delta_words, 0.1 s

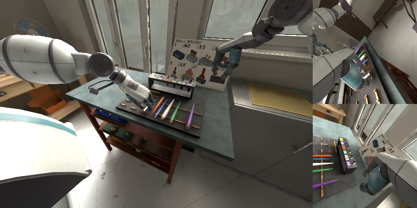R 294 202 461, -1 100 0, -34 0 94, 13, tips 22 34 153, 23 81 155, 8 55 93. L -55 344 386, 20 94 28, -91 8 40, 11, tips 21 -36 153, 23 -80 155, 9 -54 93. Camera 388, 0 64 77, 100 0 0

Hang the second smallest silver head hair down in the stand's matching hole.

R right 0 close 1i500500500m500500500 L down 8 tipaway 0t500500500i500500500m500499499
